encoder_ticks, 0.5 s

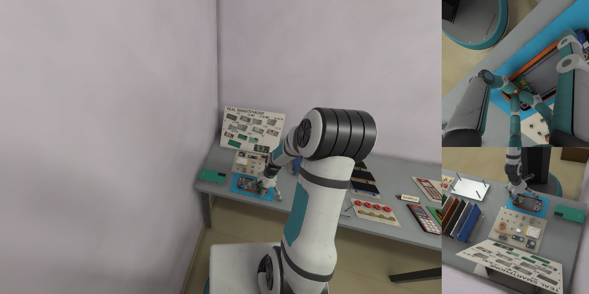R joints 11 24 127 4 30 6, 465 -70 17, 0 4 -100, 93 -36 -1, 13, tips 0 -14 133, 102 -33 138, 9 12 133, -8 11 133, -102 -33 138. Torso joints 632. Base. Camera 25 184 780, 73 -2 -69, -3 -100 0
2175,2321,3488,2095,2387,2118,13,0,-14,133,102,-33,138,9,12,133,-8,11,133,-102,-33,138,632,0,0,2048

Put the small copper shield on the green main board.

2175,2334,3486,2097,2378,2116,0,0,-13,132,102,-33,138,8,10,132,-7,10,131,-102,-33,138,633,0,0,2048
